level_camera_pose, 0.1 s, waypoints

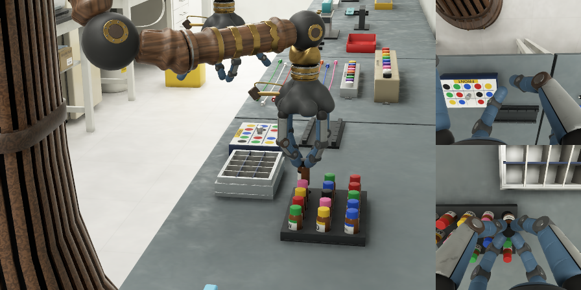R 178 526 1515, 0 100 0, 84 0 54, 17, tips 0 -17 179, 18 0 178, 0 19 178, -18 0 178. L 13 452 2036, 0 100 0, -53 0 85, 12, tips 0 16 179, 146 0 158, 0 -16 179, -146 0 158. Camera 625, -1 31 95, 100 2 0
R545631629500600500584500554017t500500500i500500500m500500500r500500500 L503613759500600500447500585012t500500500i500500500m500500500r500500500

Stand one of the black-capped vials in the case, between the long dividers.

R532625646500600500584500555002t500511494i484500491m500483491r516500491 L503613759501600500447500585012
